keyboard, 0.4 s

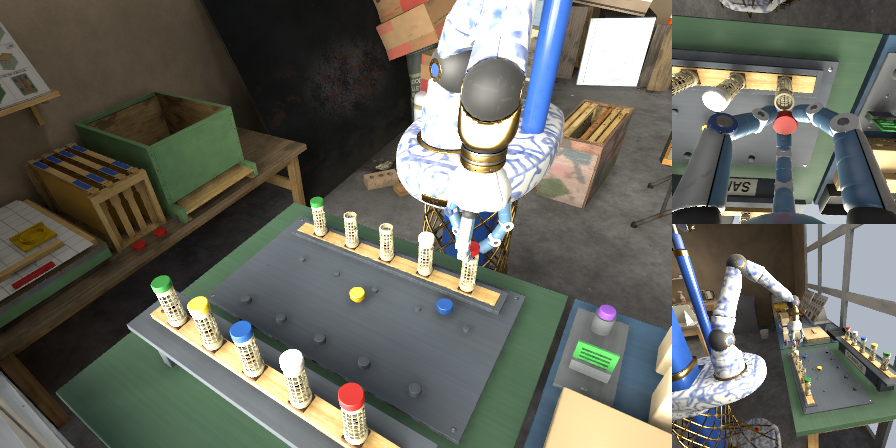R 175 451 517, 0 100 0, 48 0 -87, 21, tips 0 -17 146, 16 9 146, -18 10 146. Base. Camera 566, -5 60 80, 100 9 0

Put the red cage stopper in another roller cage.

> d5 f11 w10 j1 x15
